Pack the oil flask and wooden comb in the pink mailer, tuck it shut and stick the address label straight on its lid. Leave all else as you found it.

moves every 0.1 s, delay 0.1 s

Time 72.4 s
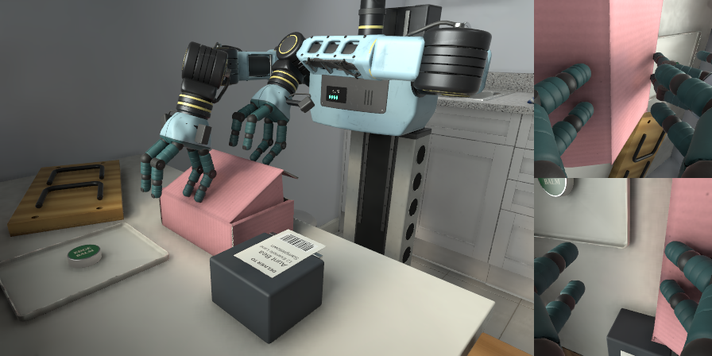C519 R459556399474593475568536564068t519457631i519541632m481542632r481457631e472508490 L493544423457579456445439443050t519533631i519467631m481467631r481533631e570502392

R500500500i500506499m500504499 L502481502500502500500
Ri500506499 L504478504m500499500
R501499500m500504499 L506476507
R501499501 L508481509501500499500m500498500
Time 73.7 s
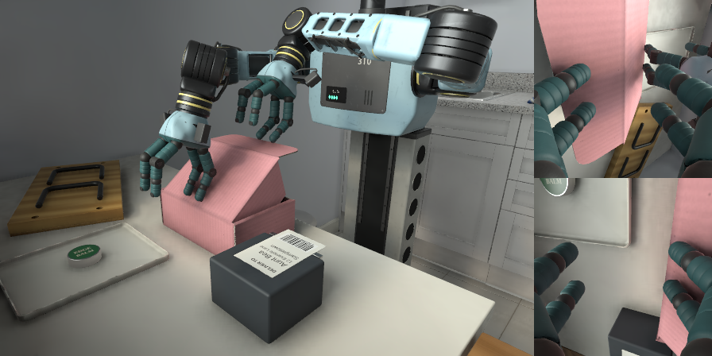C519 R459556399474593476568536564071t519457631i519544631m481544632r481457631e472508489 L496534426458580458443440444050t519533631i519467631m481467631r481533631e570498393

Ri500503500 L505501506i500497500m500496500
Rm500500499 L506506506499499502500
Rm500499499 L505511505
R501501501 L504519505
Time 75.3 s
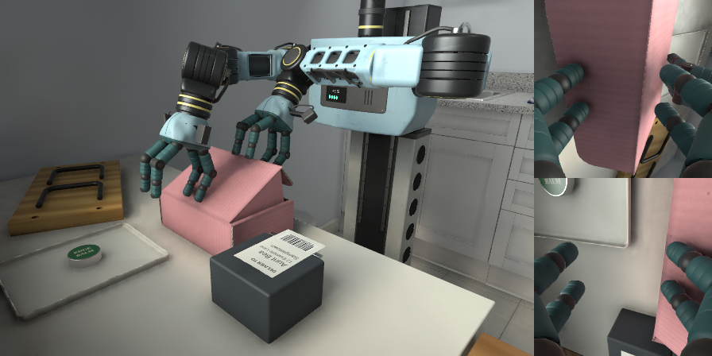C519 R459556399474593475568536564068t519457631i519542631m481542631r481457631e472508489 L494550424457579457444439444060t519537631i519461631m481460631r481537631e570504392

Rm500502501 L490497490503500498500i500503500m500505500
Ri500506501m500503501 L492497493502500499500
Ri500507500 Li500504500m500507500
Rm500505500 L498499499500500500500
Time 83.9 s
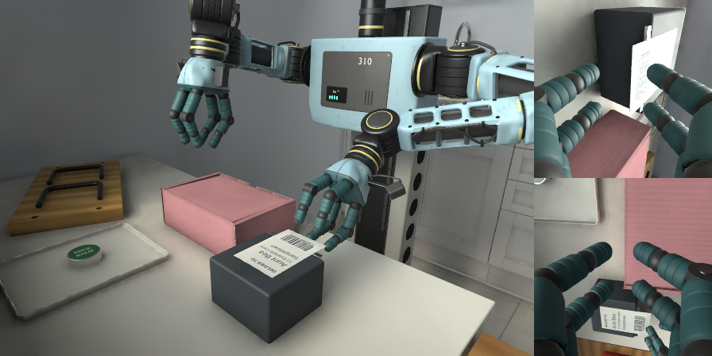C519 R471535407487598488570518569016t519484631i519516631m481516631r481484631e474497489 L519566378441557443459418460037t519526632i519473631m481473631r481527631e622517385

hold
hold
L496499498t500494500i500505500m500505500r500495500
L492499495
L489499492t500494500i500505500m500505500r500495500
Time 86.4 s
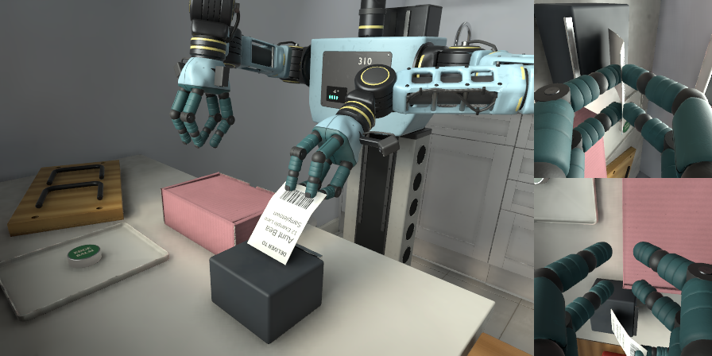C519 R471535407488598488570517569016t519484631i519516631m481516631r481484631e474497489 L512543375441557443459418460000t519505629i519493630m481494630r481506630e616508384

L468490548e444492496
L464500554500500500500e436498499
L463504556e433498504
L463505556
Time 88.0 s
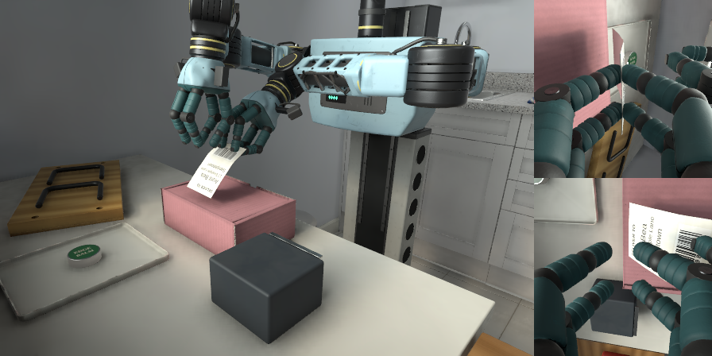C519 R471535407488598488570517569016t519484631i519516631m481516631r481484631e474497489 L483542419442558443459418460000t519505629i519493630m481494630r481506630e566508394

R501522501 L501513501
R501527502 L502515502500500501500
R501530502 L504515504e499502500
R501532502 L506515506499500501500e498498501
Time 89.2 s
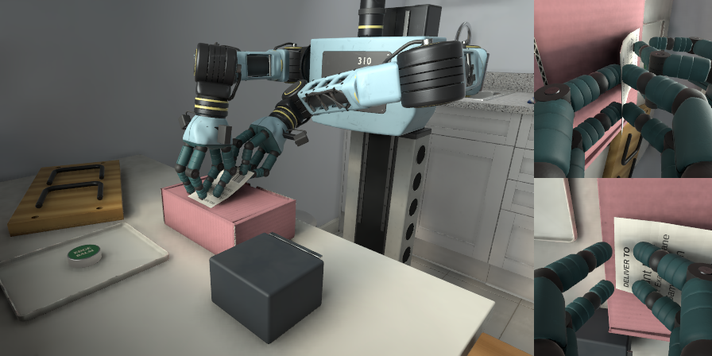C519 R471560407488598488570517569016t519484631i519516631m481516631r481484631e471509490 L487556423440554441462416462000t519505629i519493630m481494631r481506630e563507396

R501506501 L503506503e497495502
Le498499502
Ri500502501m500502501
hold
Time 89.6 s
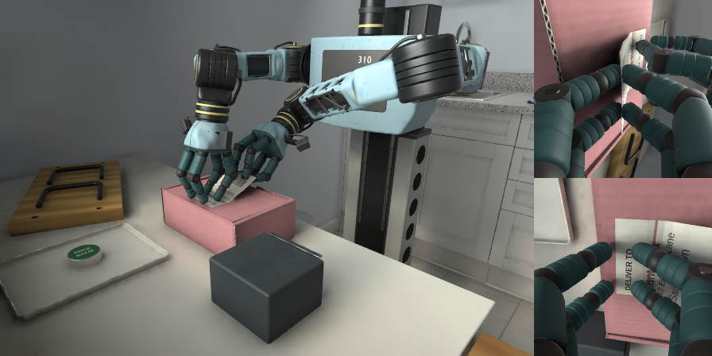C519 R472561408488599488570517569014t519484631i519514630m481514630r481484631e471509490 L488558424439553441462415463000t519505630i519494630m481494631r481506630e562506397

Ri500503502m500503502
hold
Ri500504502m500503502 Lt500495498i500507497m500507497r500494497
Ri500504502m500504502 Lt500499500i500501500m500500499r500499500
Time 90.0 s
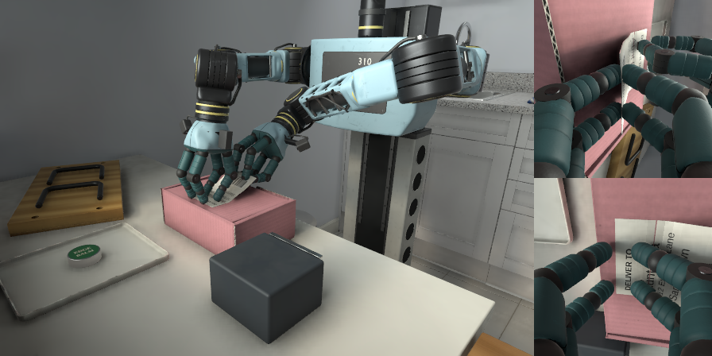C519 R472561408488599488570517569014t519484631i519514630m481514630r481484631e471510490 L488558424440553441462415462000t519505630i519494630m481494631r481506630e563506397

Lt500502500i500498500m500498500r500502500
Ri500505502m500504502 Lt500504500i500496500m500496500r500504500
Lt500507500i500494500m500493500r500507500
Rm500505502 Lt500507501i500493501m500492500r500507501
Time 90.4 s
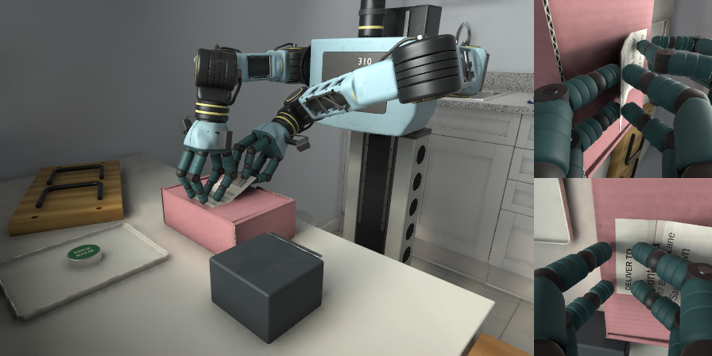C519 R472561408488599488570517569014t519484631i519515630m481515630r481484631e471510490 L488558424440553441462415462002t519508630i519490630m481491631r481508630e563506397

Ri500505503m500505503 Li500496501m500493500
Lm500495500
Ri500506503 L501499501r500502500
Rm500506502 Lt500501500m500499499
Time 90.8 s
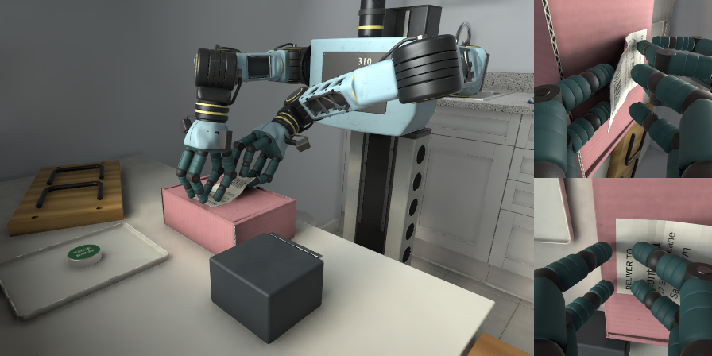C519 R472561408488599488570517569014t519484631i519515631m481515631r481484631e471509490 L488558424440553441462415462013t519514631i519485631m481482631r481514631e563506397

L501499501r500501500
Lm500501499
Ri500507502 L502498502
Lm500502500
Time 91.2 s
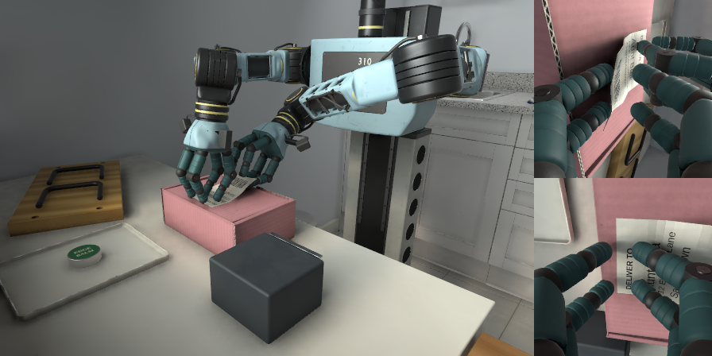C519 R472561408488599488570517569015t519484631i519515631m481515631r481484631e471509490 L488558424440553441462415462013t519515631i519485631m481482631r481515631e563506397

L502498502
Rm500506501 L502498503m500503500e499494501
Ri500507501 L502498503499500500500e496490504
Rm500507501 L502498503e497488503
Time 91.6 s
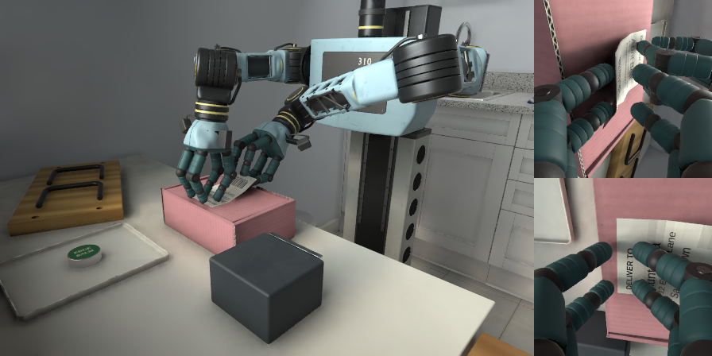C519 R472561407488599488570517569015t519484631i519515631m481516631r481484631e471509490 L489557424440553441462415462013t519515631i519485631m481484631r481515631e562504397

R500505501 L503498503m500502499e497490504
Ri500507502 Lm500502499
L504498503
L504497503m500501500
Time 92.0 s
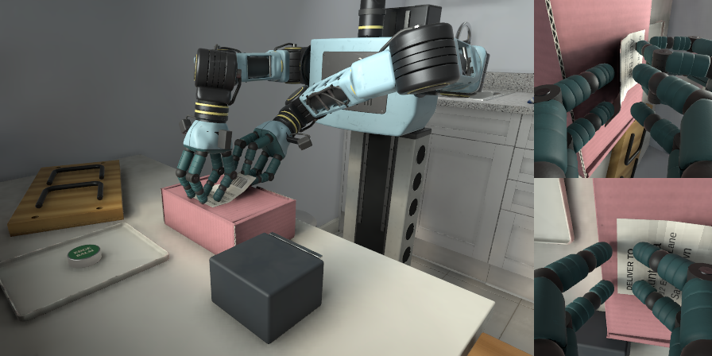C519 R471561407488599488570517569015t519484631i519516630m481516630r481484631e471509490 L489557425440553440462415463013t519515631i519485631m481485631r481515631e562502398

Ri500508503m500507503 L508496505501500499500m500499500
L516494510503500498500
L526489506505500496500
L535483493507500493500
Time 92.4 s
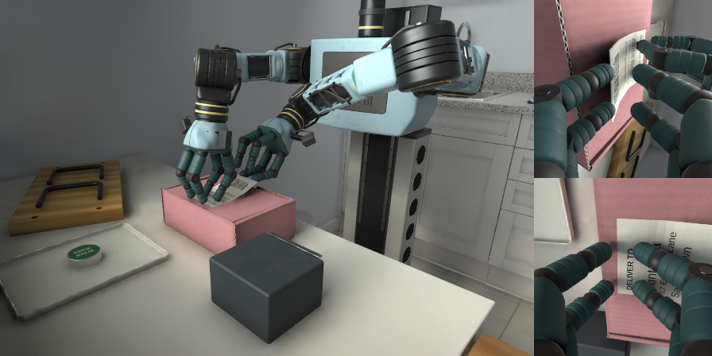C519 R471561407488599488570517569015t519484631i519516631m481516631r481484631e471509490 L493555427440555441461416462013t519515631i519485631m481485631r481515631e563501397

L540479475509500490500
L541477460511500489500
L541476451512499488500
L541475448512499488500
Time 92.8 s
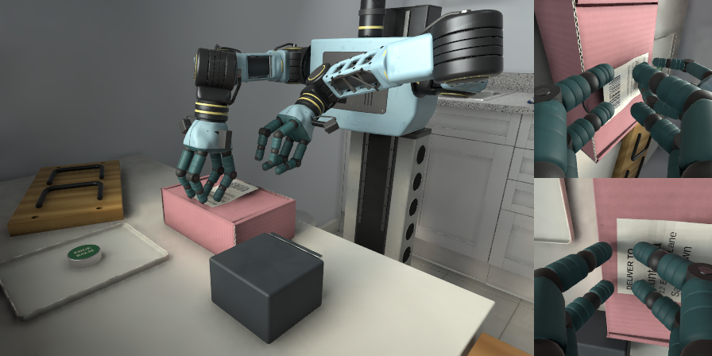C519 R471561407488598488570517569015t519484631i519516631m481516631r481484631e471509490 L506549419447567448452425453013t519515631i519485631m481485631r481515631e584497387

L540476448512500488500
L539476448511500489500
L534479454510500490500
L527483465507499492500
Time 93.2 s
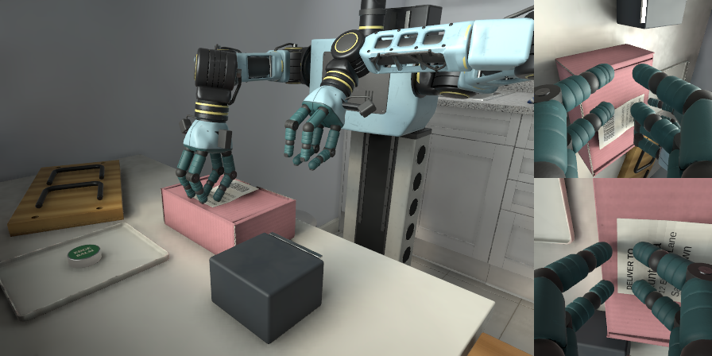C519 R471561407488598488570517569015t519484631i519516631m481516631r481484631e471509490 L519541401457580458443440444013t519515631i519485631m481485631r481515631e610497384

L517489478505500495500
Ri500509503 L508494489502500497500
hold
hold
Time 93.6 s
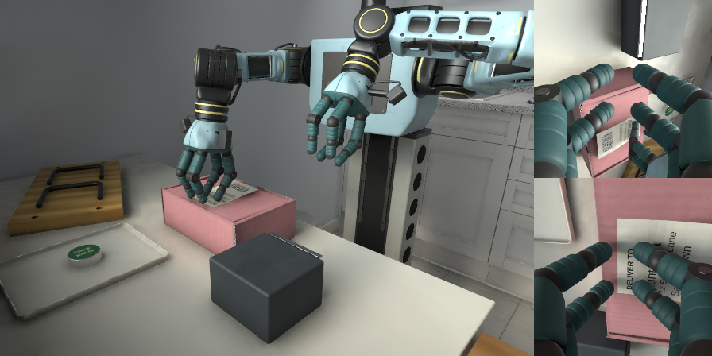C519 R471561407488599488570517569015t519484631i519516631m481516631r481484631e471509490 L525538393462585463439447441013t519515631i519485631m481485631r481515631e616498385

hold
hold
hold
R502499502
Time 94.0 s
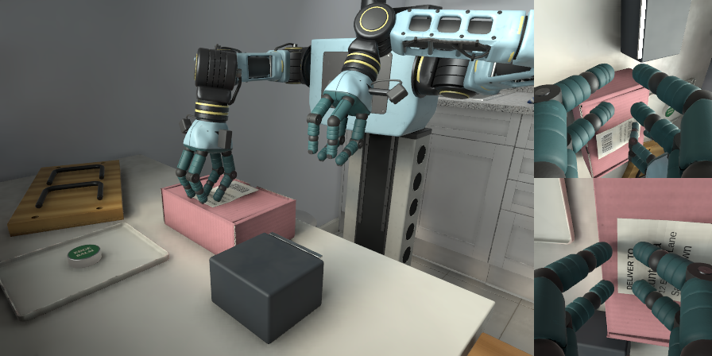C519 R471561407488599488570517569016t519484631i519516631m481516631r481484631e471509490 L525538393462585463439447441013t519515631i519485631m481485631r481515631e616498385

R504494505
R512493514m500507502
R519496522i500506501m500503501
R519504521i500496499m500497499
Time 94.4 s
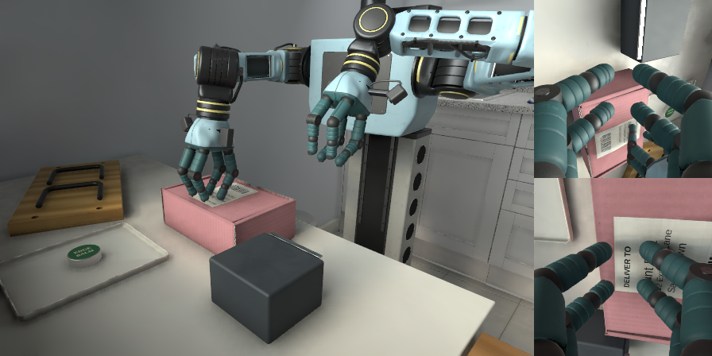C519 R474560409488598488570517569023t519484631i519523634m481522633r481484631e469509493 L525538393462585463439447441013t519515631i519485631m481485631r481515631e616498385

R512510514i500493498m500495498
R505510506i500493498m500495498
R501507502
Ri500498499m500498499
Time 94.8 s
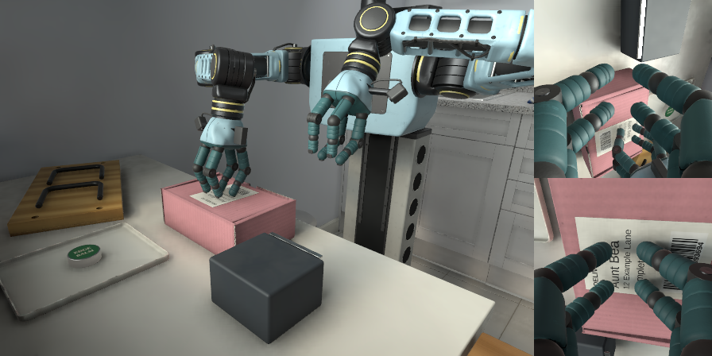C519 R478561414487598488570518569017t519484631i519517631m481517631r481484631e467510495 L525537394462585463440447441013t519515631i519485631m481485631r481515631e616497385

Rm500499500
Ri500499500
R498504500499500500500m500501501
Ri500500501
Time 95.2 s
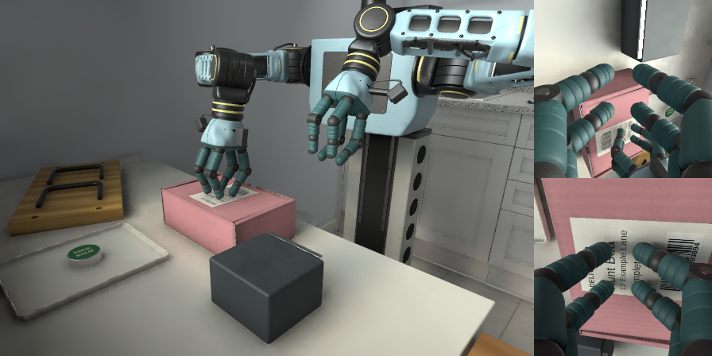C519 R478561414488599488570517569015t519484631i519515630m481515630r481484631e467510495 L525538393462585463440447441013t519515631i519485631m481485631r481515631e616498385

hold
hold
R499499500i500500502m500501502
R500495501m500502502
R506493507
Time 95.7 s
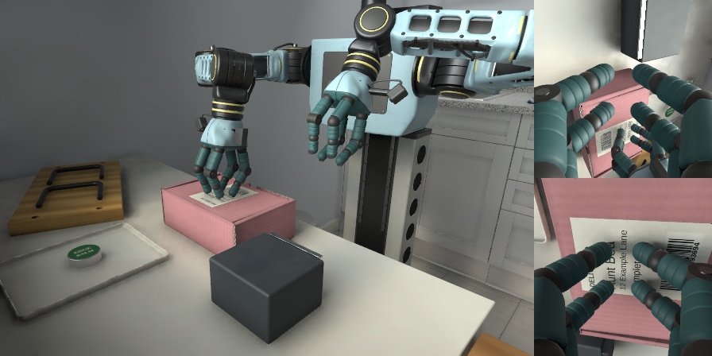C519 R478561414488599488570517569015t519484631i519516631m481516631r481484631e467510495 L525538393462585463439447441013t519515631i519485631m481485631r481515631e616498385

R513493514i500501501
R518497520i500501499m500500499
R519502520
R513508515i500500499
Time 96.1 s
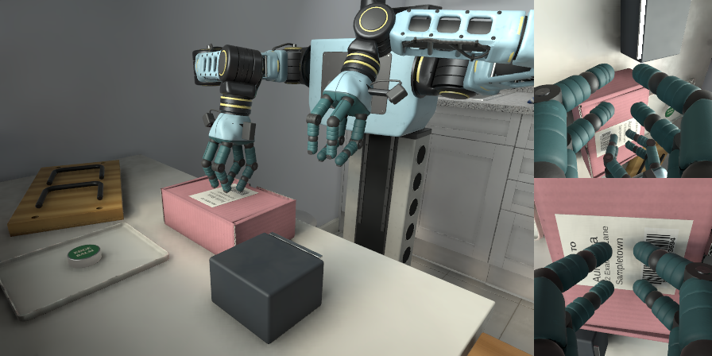C519 R483560419487598487570518569016t519484631i519516631m481516631r481484631e465509498 L525538393462585463440447441013t519515631i519485631m481485631r481515631e616497385

R507510508
R502508503
hold
hold
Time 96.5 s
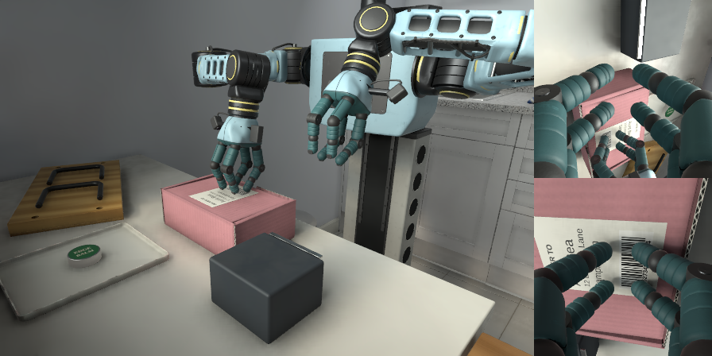C519 R485562421488598487570518569014t519484631i519514630m481514630r481484631e465510499 L525538393462585463440447441013t519515631i519485631m481485631r481515631e616497385

R499504500
Ri500503502
Rm500503502
R499500500t500488500i500518502m500517502r500488500 L500499501t500513500i500487500m500488500r500513500
R499494500t500483500i500526501m500526501r500483500 L500496501t500518500i500482500m500482500r500518500
R497483503i500529500m500528500 L500493501
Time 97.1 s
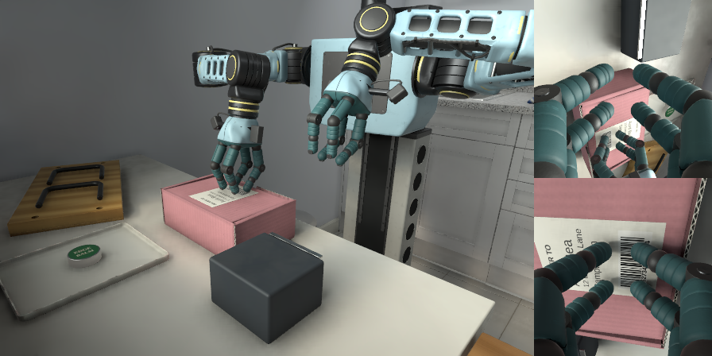C519 R485562421488598488570517569024t519478631i519518631m481518631r481479631e465510499 L525538393462585463439447441025t519521631i519480632m481480631r481520631e616497385

R492470508i500524499m500524499 L500490501
R483461516i500506500m500506500 L501489502
R473460525i500495500m500495500 L500489502
R465463532i500491500m500491500 L500489502
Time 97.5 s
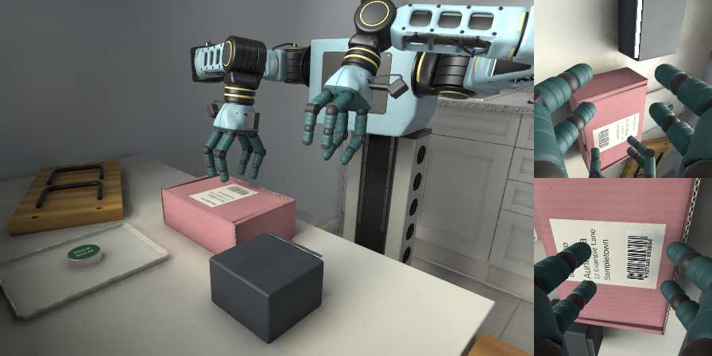C519 R481552423488598487570518569058t519467631i519542631m481542631r481467631e462505504 L525535393462585463440447441049t519533631i519468631m481467631r481532631e616496385

R461465535i500493500m500493500 L499490501
R461466535 L500492502
R462467534
R468471529
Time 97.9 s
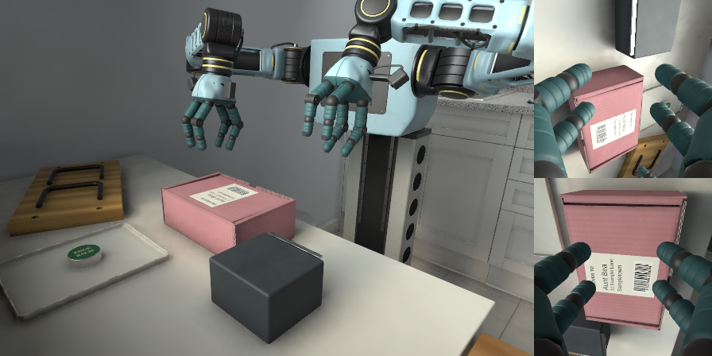C519 R469540435488598487570518569051t519467631i519534631m481534631r481467631e457502516 L525532393462585463439447441049t519533631i519467631m481467631r481533631e616496385

R475478522
R485486514
hold
R498497503
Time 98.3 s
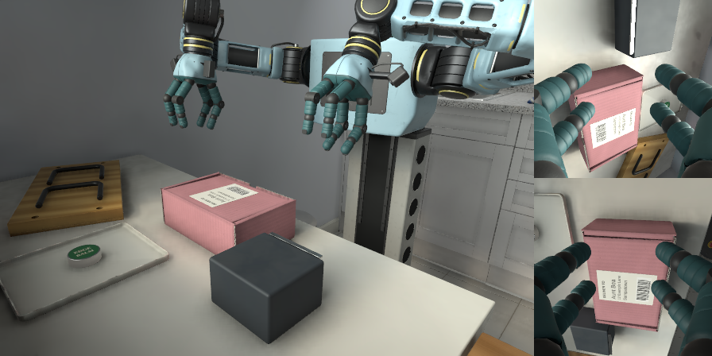C519 R461533442488598487570518569050t519467631i519533631m481533631r481467631e456500522 L525531394462585463439447441049t519533631i519467631m481467631r481533631e616496385

hold
hold
hold
hold
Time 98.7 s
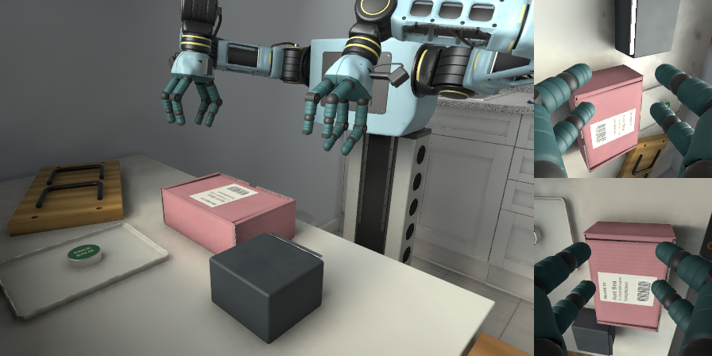C519 R460533442488598487570518569050t519467631i519533631m481533631r481467631e456500522 L525532393462585463439447441049t519533631i519467631m481467631r481533631e616496385

hold
hold
hold
hold
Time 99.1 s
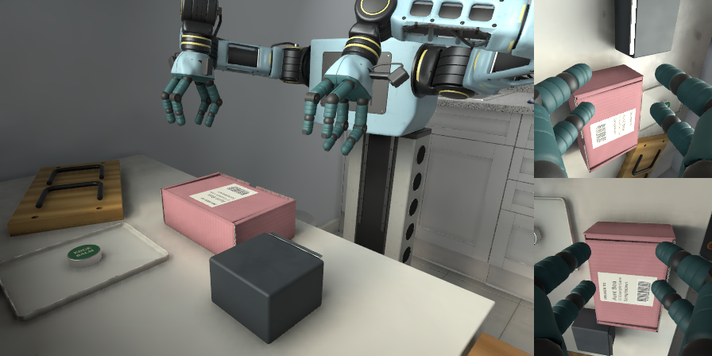C519 R460533442488598487570518569050t519467631i519533631m481533631r481467631e456500522 L525532393462585463439447441049t519533631i519467631m481467631r481533631e616496385

R500500501
done
